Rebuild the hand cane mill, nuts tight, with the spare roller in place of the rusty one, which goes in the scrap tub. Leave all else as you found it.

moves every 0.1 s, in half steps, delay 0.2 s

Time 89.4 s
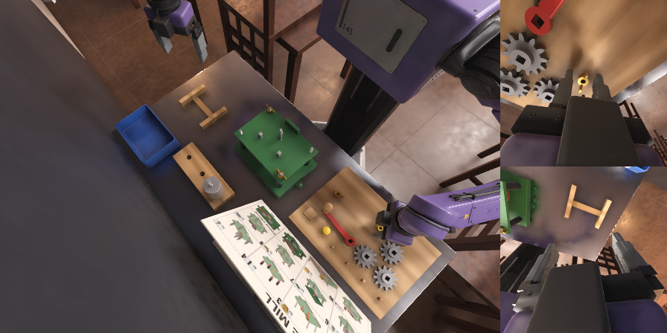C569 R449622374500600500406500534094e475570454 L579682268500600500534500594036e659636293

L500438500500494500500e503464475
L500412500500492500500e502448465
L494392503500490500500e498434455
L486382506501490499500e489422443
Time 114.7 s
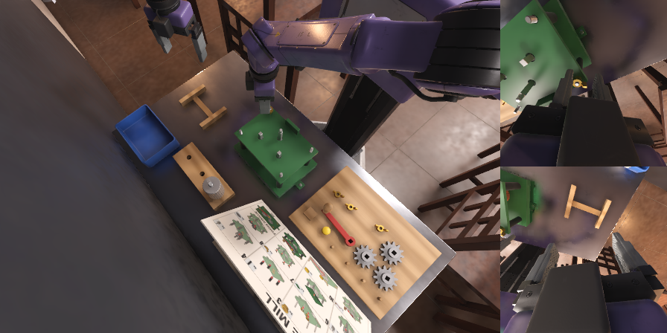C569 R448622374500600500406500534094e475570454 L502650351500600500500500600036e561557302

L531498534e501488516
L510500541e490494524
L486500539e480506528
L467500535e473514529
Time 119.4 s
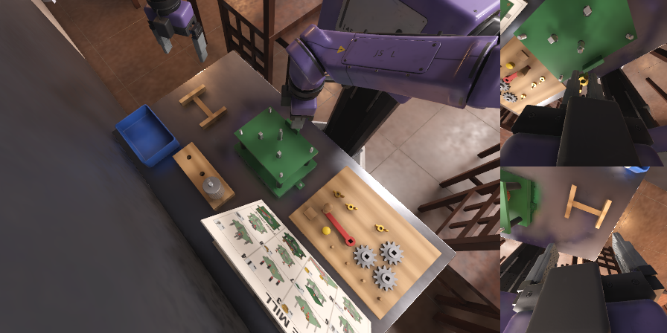C569 R449622374500600500406500534094e475570454 L524637325499600500508500600017e590553282

L593502395500510497500e633546450
L594500393500510497500e639556459
L594500396499510499500e640570469
L594500396499510499500e639584478
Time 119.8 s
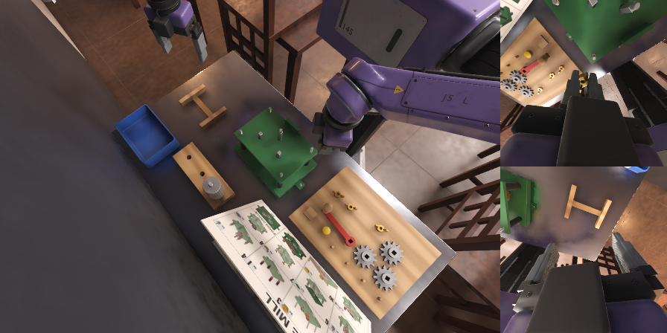C569 R449622374500600500406500534094e475570454 L539637307499600501514499599017e613560272

L594504396497510497500e634602488
L593510398497512497500
L588524402497516497500
L581550412500516497500
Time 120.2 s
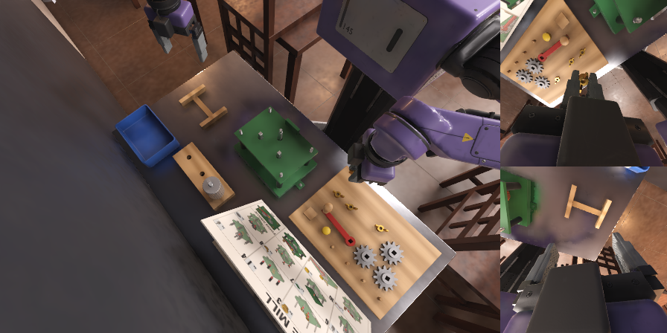C569 R449622374500600500406500534094e475570454 L555638289498600500520500598017e637578269

L568578424500512497500
L549608447499510496500e548606526
L530626468497508497500e531566523
L516634485497508497500
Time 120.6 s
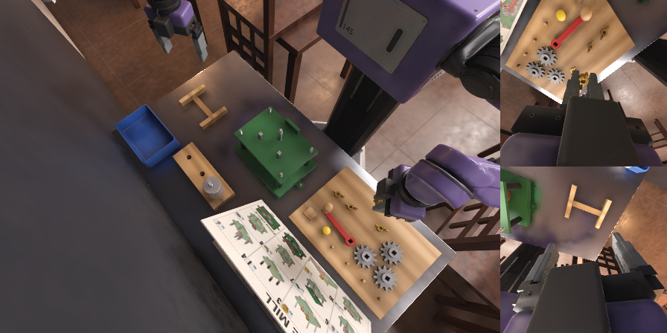C569 R449622374500600500406500534094e475570454 L567649275499600501528499596017e651602273

L506634494497510500500
L503618497
L501598499499508501500
L503572500
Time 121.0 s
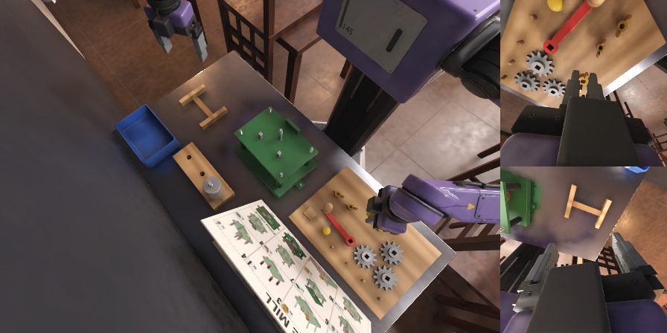C569 R449622374500600500406500534094e475570454 L569671273500600500532500595017e652604273

L501550501
L501528501
hold
hold
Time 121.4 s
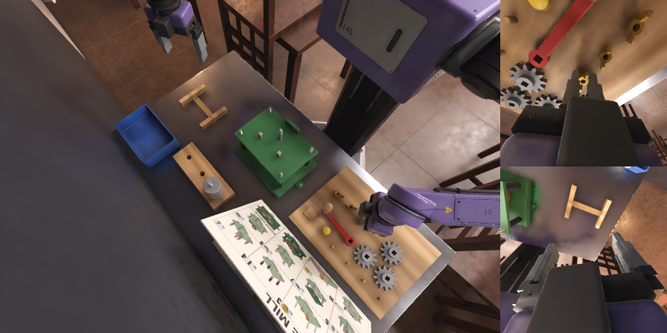C569 R449622374500600500406500534094e475570454 L569681273500600500534500594017e649600271

hold
hold
L500500500500500500514
hold
hold
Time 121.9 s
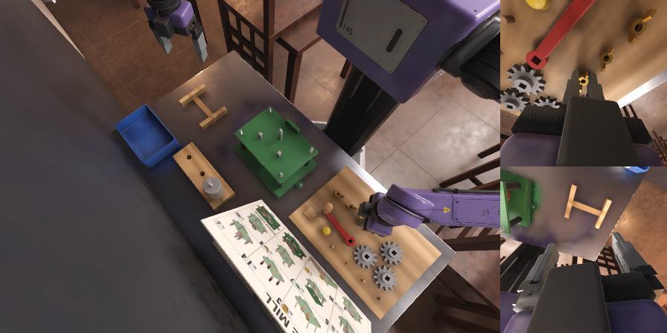C569 R449622374500600500406500534094e475570454 L569682273499600500534500594018e649601271

hold
L500492500
L500478500500502500500
L499450501500506500500
L499420501500510500500
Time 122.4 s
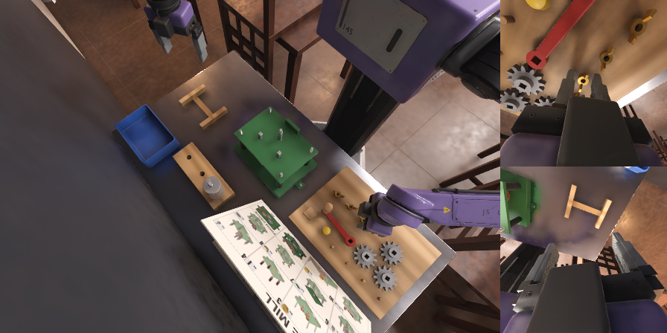C569 R449622374500600500406500534094e475570454 L569681273499600500534500594031e650601272

L497396503500514500500
L496382507500514500500
L486378517500516500500
L474380531501516499500
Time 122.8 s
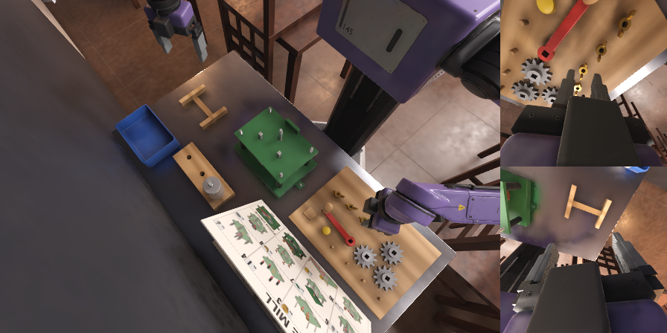C569 R449622374500600500406500534094e475570454 L569667274499600500540501592031e653606274

L459392549500518497500
L444410569500520497500
L431434584500522500500
L423458596501524499500
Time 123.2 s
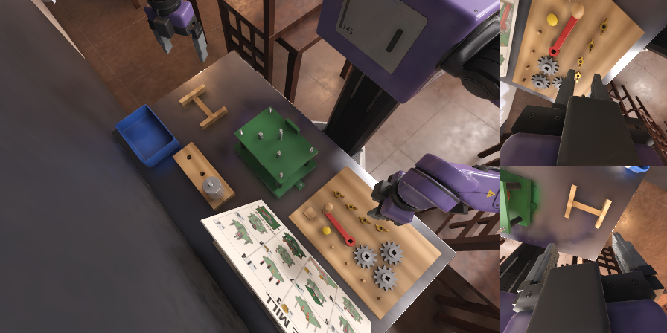C569 R449622374500600500406500534094e475570454 L564648279499600500549501587031e646592270

L419478600503524500500
L416492603503522500500
L414498604501520501500e366418512
L416500605501518501500e363436520
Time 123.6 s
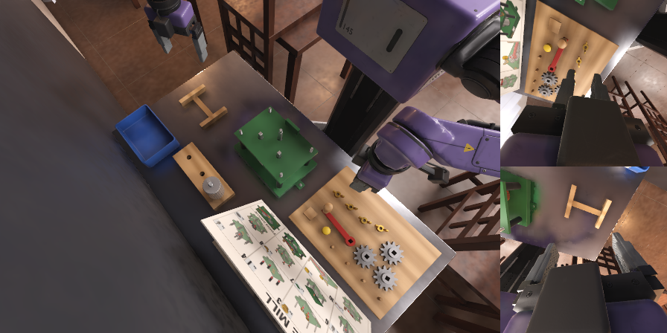C569 R449622374500600500406500534094e475570454 L551640295500600499560500580031e626569269

L414502607503518503500e364450527
L416502608503518503500e370460536
L414502607503518503500e370470544
L414502607501516501500e374480551
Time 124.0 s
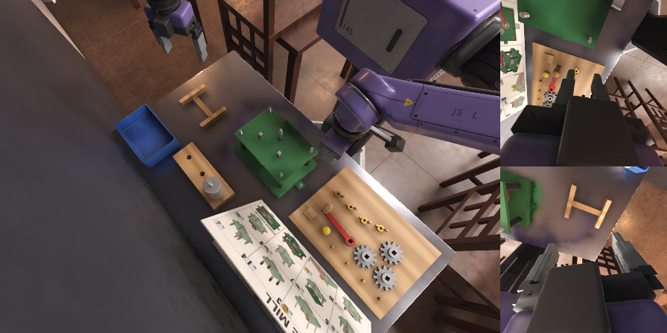C569 R449622374500600500406500534094e475570454 L537640312500600499568500573031e603559273

L423512596501514501500e386492550
L437530579501512501500e403508542
L459546555
L479554530503506503500
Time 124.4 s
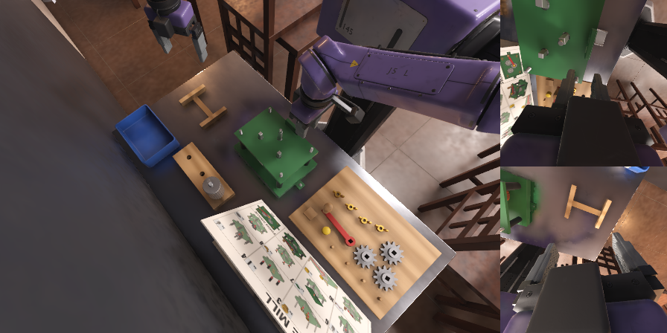C569 R448622374500600500406500534094e475570454 L523641329500600499575500567031e583557282

L491552511
L499548501
L501536501
L501522501500500500500
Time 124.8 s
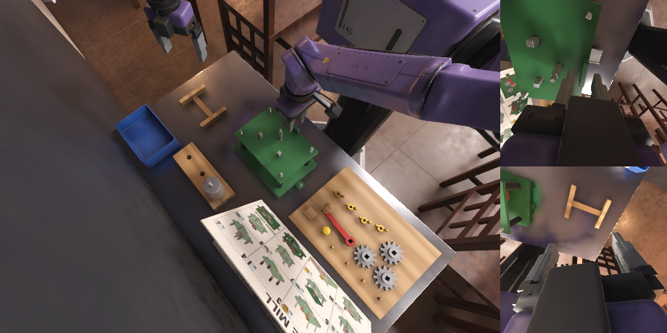C569 R449622374500600500406500534094e475570454 L519650334500600500577500564031e576560284

hold
hold
hold
R500500500500500500460 L500500500500500500469
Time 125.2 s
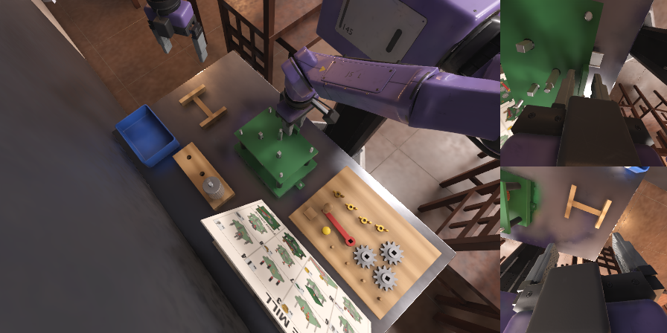C569 R448622374500600500406500534094e475570454 L519653335500600500577500564031e575561284

R500500500500500500460
R500500500500500500460
R500500500500500500473
hold
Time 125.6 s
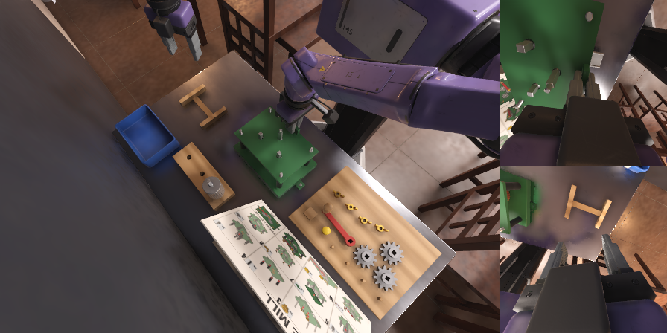C569 R448622374500600500406500534052e475570454 L519653335500600500577500564010e575561284

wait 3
L500496500
L500484500
L500468500
L500448500e520482500
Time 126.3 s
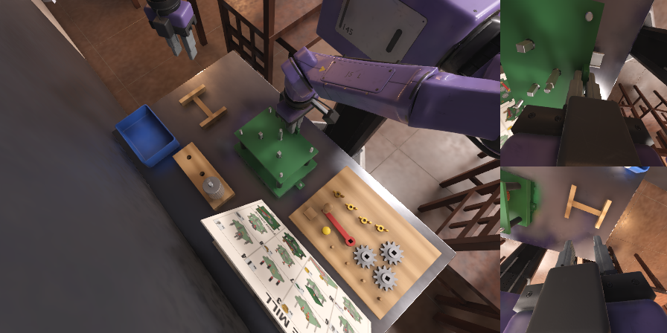C569 R448622374500600500406500534034e475570454 L519653335500600501577500564010e575561284

R504498501 L500436500e524476502
R511500494500494500500 L501426501e525474503
R521504485500488500500 L501426499
R536510468500478500500 L507434487
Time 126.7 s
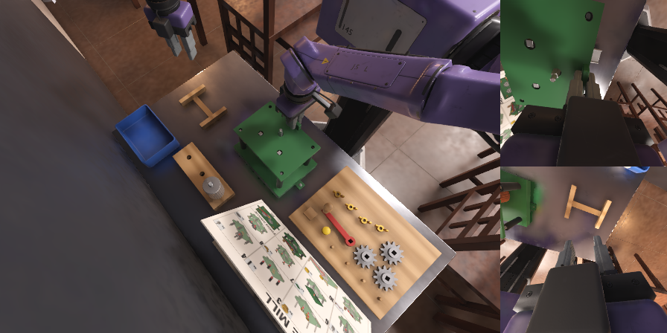C569 R449622374500600500406500533034e475570454 L519644335501600501577499564010e578558284

R551512452500472500500 L517448469
R564514443500464500500 L534466438
R573516437500460500500e490498453 L550482411e587512454
R575518434500458500500e489502449 L562492394e604526446
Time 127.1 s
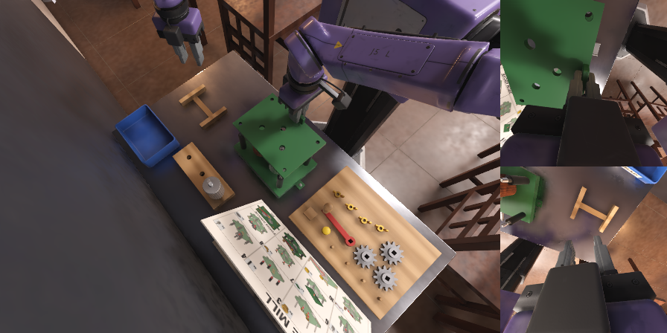C569 R456624367500600500402500518034e474569449 L522635330501600501577499564010e586555282

R576518431500458500500 L566496387e611536447
R574518433499456499500 L566496387
R574518436499456499500 L566496387
R574518436497456500500 L567496386
